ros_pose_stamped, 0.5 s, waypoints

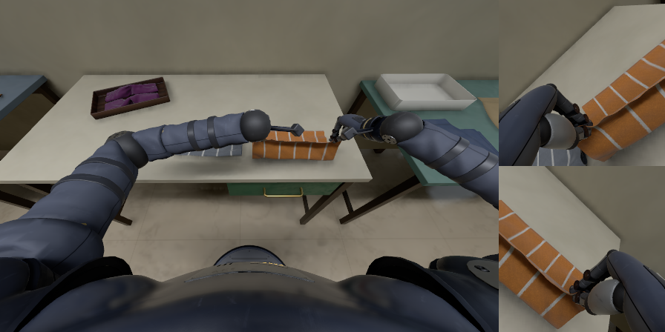R 524 -307 954, 14 3 -99, 98 16 14, 0, tips 15 43 124, 25 48 125, 6 49 126, -10 43 56, -22 42 51. L 528 -43 956, 14 -2 -99, -98 11 -14, 0, tips 15 -42 124, 22 -50 126, 6 -49 126, -10 -43 56, -22 -42 51. Base. Head 0 57. Camera 121 0 1404, 54 0 -84, 0 -100 0
right_pose: {position: {x: 0.5242, y: -0.3071, z: 0.9537}, orientation: {x: 0.647, y: 0.759, z: 0.056, w: 0.046}}
right_gripper: {position: 0.0000}
right_thumb: {thumb_x: 0.0153, thumb_y: 0.0427, thumb_z: 0.1245}
right_index: {index_x: 0.0248, index_y: 0.0484, index_z: 0.1251}
right_middle: {middle_x: 0.0056, middle_y: 0.0487, middle_z: 0.1258}
right_ring: {ring_x: -0.0100, ring_y: 0.0432, ring_z: 0.0558}
right_little: {little_x: -0.0219, little_y: 0.0418, little_z: 0.0506}
left_pose: {position: {x: 0.5279, y: -0.0434, z: 0.9565}, orientation: {x: -0.664, y: 0.745, z: -0.053, w: 0.045}}
left_gripper: {position: 0.0000}
left_thumb: {thumb_x: 0.0148, thumb_y: -0.0424, thumb_z: 0.1244}
left_index: {index_x: 0.0220, index_y: -0.0499, index_z: 0.1255}
left_middle: {middle_x: 0.0059, middle_y: -0.0490, middle_z: 0.1261}
left_ring: {ring_x: -0.0100, ring_y: -0.0432, ring_z: 0.0558}
left_little: {little_x: -0.0218, little_y: -0.0416, little_z: 0.0511}
base: {forward: 0.0000, left: 0.0000, turn_left: 0.000}
head: {pan: 0.000, tilt: 1.001}

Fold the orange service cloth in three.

right_pose: {position: {x: 0.4964, y: -0.3073, z: 0.9538}, orientation: {x: 0.646, y: 0.760, z: 0.056, w: 0.045}}
right_thumb: {thumb_x: 0.0188, thumb_y: 0.0715, thumb_z: 0.1101}
right_index: {index_x: 0.0187, index_y: 0.0336, index_z: 0.1185}
right_middle: {middle_x: 0.0046, middle_y: 0.0340, middle_z: 0.1173}
right_ring: {ring_x: -0.0102, ring_y: 0.0428, ring_z: 0.0556}
right_little: {little_x: -0.0215, little_y: 0.0416, little_z: 0.0509}
left_pose: {position: {x: 0.4992, y: -0.0431, z: 0.9561}, orientation: {x: -0.663, y: 0.745, z: -0.052, w: 0.044}}
left_thumb: {thumb_x: 0.0183, thumb_y: -0.0710, thumb_z: 0.1099}
left_index: {index_x: 0.0192, index_y: -0.0341, index_z: 0.1187}
left_middle: {middle_x: 0.0044, middle_y: -0.0348, middle_z: 0.1168}
left_ring: {ring_x: -0.0104, ring_y: -0.0429, ring_z: 0.0557}
left_little: {little_x: -0.0213, little_y: -0.0409, little_z: 0.0513}
base: {forward: 0.0276, left: 0.0000, turn_left: 0.000}
